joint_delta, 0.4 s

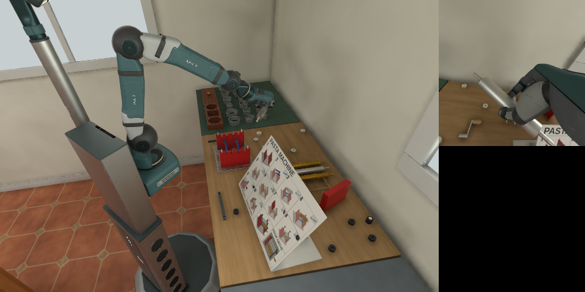R joints 34 3 123 5 36, 516 -266 342, 43 14 -89, 47 -88 9, 12, tips 16 27 124, 15 64 125, 6 45 63. Torso joints 727. Base. Camera -292 -720 865, 58 53 -62, 63 -77 -8

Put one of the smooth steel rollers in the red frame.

R500502497501500488t502519495i502482493m500500500 B412491619
